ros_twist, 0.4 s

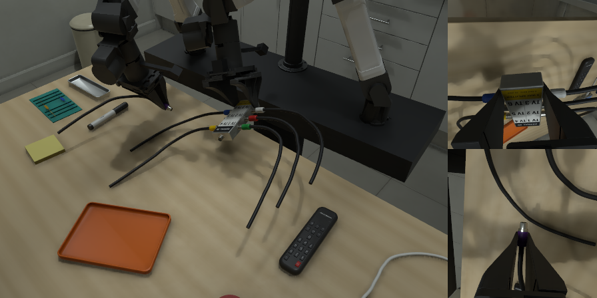R 366 -125 89, -27 5 -96, 96 7 -27, 12. L 267 58 110, 30 40 -86, -14 91 38, 50. Camera 909 522 656, -58 -49 -66, -63 78 -2

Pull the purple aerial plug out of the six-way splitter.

right_twist: {linear: {x: 0.150, y: 0.083, z: 0.041}, angular: {x: 0.23, y: -0.52, z: -0.15}}
right_gripper: {position: 0.007}
left_twist: {linear: {x: 0.039, y: -0.102, z: -0.017}, angular: {x: -0.42, y: -0.13, z: 0.01}}
left_gripper: {position: 0.039}
